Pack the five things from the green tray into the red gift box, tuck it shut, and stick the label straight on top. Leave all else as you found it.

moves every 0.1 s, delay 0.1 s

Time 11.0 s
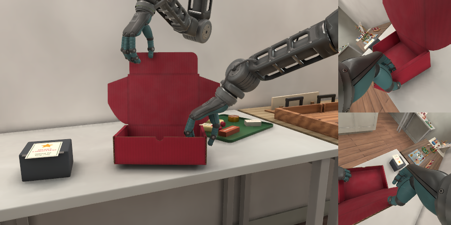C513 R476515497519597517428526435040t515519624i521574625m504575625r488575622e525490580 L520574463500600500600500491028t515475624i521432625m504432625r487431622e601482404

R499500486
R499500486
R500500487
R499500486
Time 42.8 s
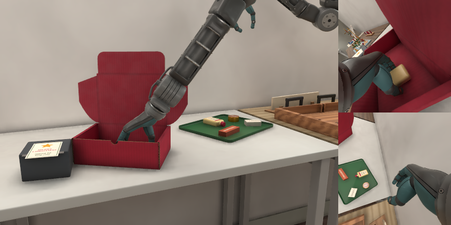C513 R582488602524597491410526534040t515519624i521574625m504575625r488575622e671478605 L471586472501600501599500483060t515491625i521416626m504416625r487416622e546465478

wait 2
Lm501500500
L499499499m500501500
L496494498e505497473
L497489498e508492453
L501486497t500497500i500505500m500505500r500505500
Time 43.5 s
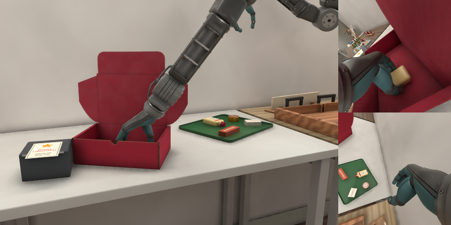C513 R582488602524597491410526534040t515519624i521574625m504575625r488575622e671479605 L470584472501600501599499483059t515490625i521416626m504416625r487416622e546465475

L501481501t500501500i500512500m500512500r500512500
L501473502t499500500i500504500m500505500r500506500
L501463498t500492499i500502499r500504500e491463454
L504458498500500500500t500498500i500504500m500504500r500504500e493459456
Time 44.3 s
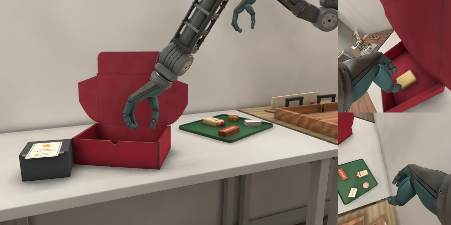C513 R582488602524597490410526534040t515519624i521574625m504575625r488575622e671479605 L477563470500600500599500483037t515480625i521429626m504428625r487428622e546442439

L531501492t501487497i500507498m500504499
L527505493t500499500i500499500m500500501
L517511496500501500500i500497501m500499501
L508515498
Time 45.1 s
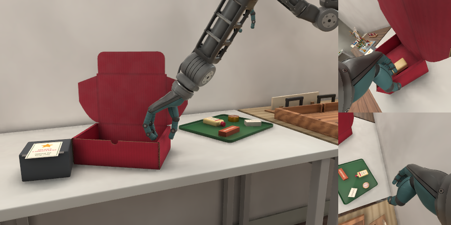C513 R582488602524597491410526534040t515519624i521574625m504575625r488575622e671479605 L491571466500600500598500482033t515478624i521429626m504429626r487429622e556447435

L500509500
hold
hold
Lt500495500i500506500m500506500r500506500
hold
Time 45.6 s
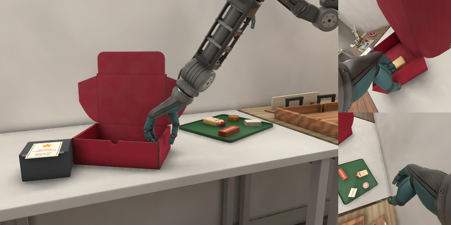C513 R582488602524597491410526534040t515519624i521574625m504575625r488575622e671479605 L490574466500600500598500482033t515478624i521429626m504429626r487429622e558451438

Lt500495500i500506500m500506500r500506500
Lt500495500i500506500m500506500r500506500
Li500506500m500506500r500506500
Lt500496500i500506500m500506500r500506500
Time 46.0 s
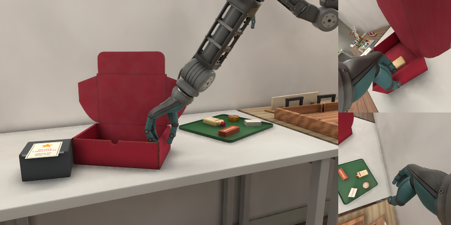C513 R582488602524597491410526534040t515519624i521574625m504575625r488575622e671479605 L491574466500600500598500482020t515472624i521436626m504437626r487436622e558451438

Lt500496500i500506500m500506500r500506500
Lt500495500i500506500m500506500r500506500
Lt499495500i500507499m500506499r500506499
Lt500497499i500504499m500502499r500507499
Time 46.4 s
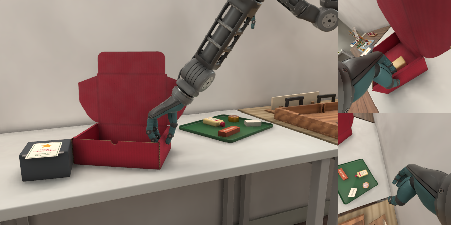C513 R582488602524597491410526534040t515519624i521574625m504575625r488575622e671479605 L490574466500600500598500482008t516467625i521444626m504444626r487444622e558451438

Lt501487496i499507497m500503498r500502499
Lt502478491i499510495m501505497r501503499
Lt503474490i499512495m501506497r501504499
Li499513495m501507497r501504499
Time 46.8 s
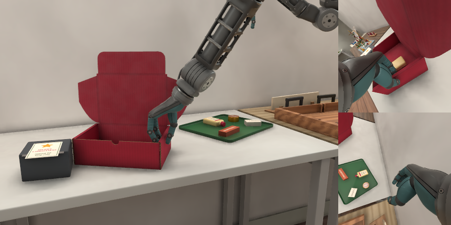C513 R582488602524597491410526534040t515519624i521574625m504575625r488575622e671479605 L491574466500600500598500482005t516466624i521446625m504446625r487446622e558451438

Lm500507497r501504498
Lt502475490r501505498
Lr500504498
L501500500
L507500498e502498497
L516500497e507497493
L524500495e513496489
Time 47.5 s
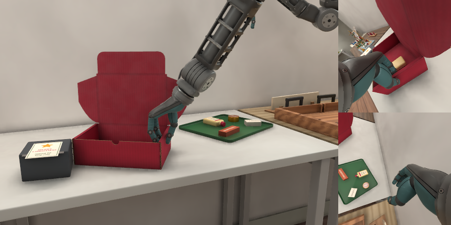C513 R582488602524597491410526534040t515519624i521574625m504575625r488575622e671479605 L491574466500600500598500482004t516466624i522446626m504446625r487447622e558451437

L528500495e516497488
L529500495e517497488
L529500495e517497489
L529501494e517497490
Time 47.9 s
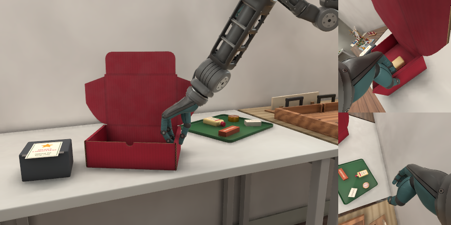C513 R582488602524597490410526534040t515519624i521574625m504575625r488575622e671478605 L502574465500600500598500482004t516465624i522446626m504447625r487448622e565449433

L528501495i498515494
L526501496
L523501496t501480493i499512495m500505498
L514501497t500493498i500505498m500502499r500501500
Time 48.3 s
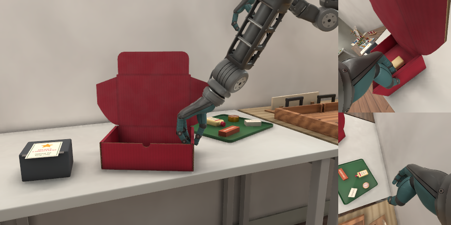C513 R582488602524597490410526534040t515519624i521574625m504575625r488575622e671478605 L513574463500600500598500482004t516465624i521445626m504447625r487448622e572448429

L506501499t500501500i501500500m500499500r500499500
Lt500503500i500497500m500497500r500496500
Lt500505500i500495500m500495500r500495500
Lt499512500i500484500m500486500r501490500
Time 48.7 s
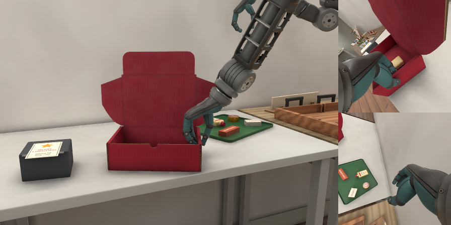C513 R582488602524597491410526534040t515519624i521574625m504575625r488575622e671479605 L517574462500600500598500482008t516467624i522443626m504445626r487447622e574448428

Lt499507500i500487499r501491499
Li500493499m500492500r500490500
Li500500499r500493500
Lt500499500
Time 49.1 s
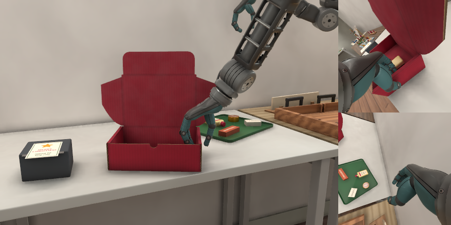C513 R582488602524597491410526534040t515519624i521574625m504575625r488575622e671479605 L517574462500600500598500482030t515476624i521430625m504432626r488436621e574448428

hold
hold
L500491500
L500481500
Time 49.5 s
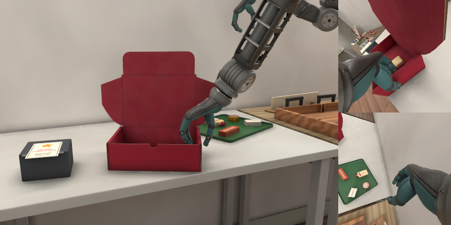C513 R582488602524597491410526534040t515519624i521574625m504575625r488575622e671479605 L517574462500600500598500482028t515475624i521431625m504432626r488431621e574448428

L500471499
L502466500t500506500i500495500m500494500r500494500e484466484
L511460504t500518500i500483500m500483500r500486501e483459484
L520457508m500483500r500486501e485456485
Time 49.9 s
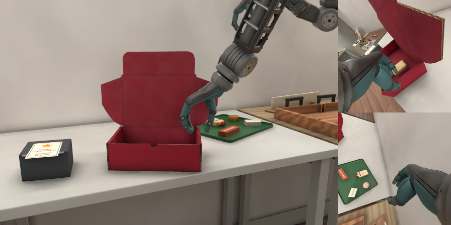C513 R582488602524597490410526534040t515519624i521574625m504575625r488575622e671479605 L517562462500600500598500482035t515478625i521428625m503428626r488428621e570437423

L524465509500501500500r500488500e490464489
L521475508e493476494
L517481507e493482497
L517482508500501500500e469477507
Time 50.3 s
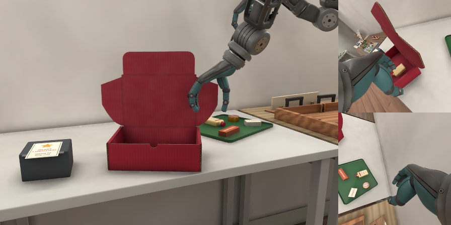C513 R582488602524597490410526534040t515519624i521574625m504575625r488575622e671478605 L526548466500600500598500481063t515492624i521414625m503413626r488413622e565423418

L522477509e440468522
L529467512500502500500e430464534
L536462513500502500500
L540461515500502500500
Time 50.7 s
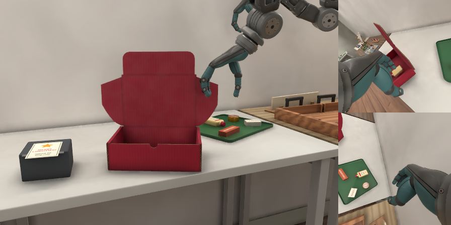C513 R582488602524597491410526534040t515519624i521574625m504575625r488575622e671479605 L536537471500600500598500479064t515493624i521414625m503413626r488413622e545411425

L538469522500506500500
L536482533499511499500
L532500542499516499500e532524477
L526514548500520500500e533538481
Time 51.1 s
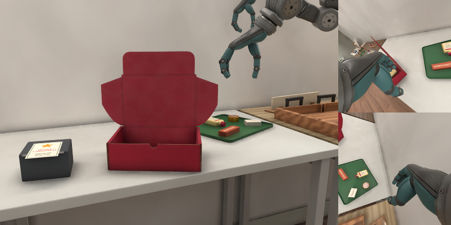C513 R582488602524597491410526534040t515519624i521574625m504575625r488575622e671479605 L552526481500600499595500469064t515493624i521414625m503413626r488413622e538407430

L522523553501523500500e534547487
L523525556501524500500e534550493
L522524551501523500500
L519524549501522500500
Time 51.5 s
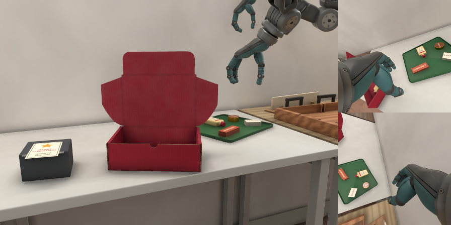C513 R582488602524597491410526534040t515519624i521574625m504575625r488575622e671479605 L560535502499600499581500442064t515493624i521414625m503413626r488413622e552424424

L519524549500522499500
L519524549500522499500
L519523548500522500500
L520524548500522500500
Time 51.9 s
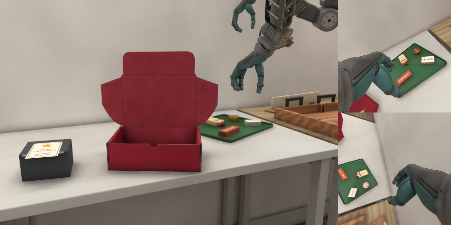C513 R582488602524597491410526534040t515519624i521574625m504575625r488575622e671478605 L568545522500600500559500419064t515493624i521414625m503413626r488413622e561442429

L520523549500522500500
L519523549501522500500e494532538
L519523548500522500500
L519524548500522500500
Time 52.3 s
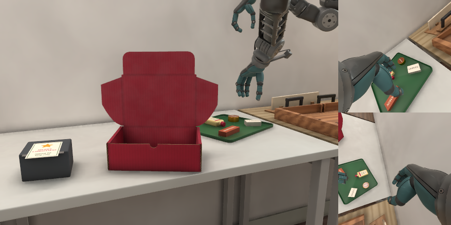C513 R582488602524597491410526534040t515519624i521574625m504575625r488575622e671478605 L576555542499600500531500405064t515493624i521414625m503413626r488413622e562457442

L518526545500520499500
L515531537500517499500
L510531524500511500500
L505527512500505500500
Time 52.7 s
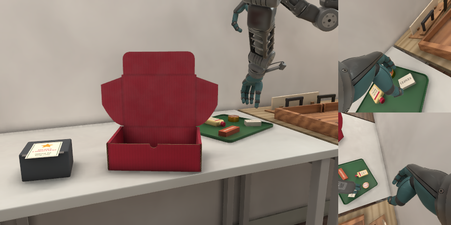C513 R582488602524597491410526534040t515519624i521574625m504575625r488575622e671478605 L583567559499600500505500400064t515493624i521414625m503413626r488413622e558468462

L502518502
hold
hold
hold
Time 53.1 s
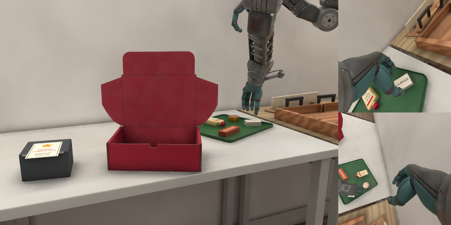C513 R582488602524597491410526534040t515519624i521574625m504575625r488575622e671478605 L583573561500600500503500400064t515493624i521414625m503413626r488413622e561471468

L500501500
L500508500
L500516500
L501522500
L501524499
